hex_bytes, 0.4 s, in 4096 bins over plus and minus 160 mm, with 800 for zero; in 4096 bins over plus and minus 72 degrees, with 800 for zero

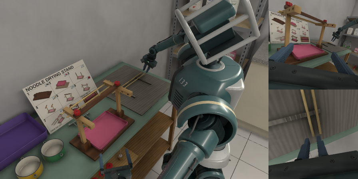R 82 866 1400, -27 94 21, -74 -34 58, 21. L -101 809 577, -23 -12 97, 97 3 23, 110. Base. Camera 932, -1 60 80, 100 1 0

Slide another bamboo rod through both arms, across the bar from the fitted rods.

8067F9979800800800D03800800800800800800000800800800
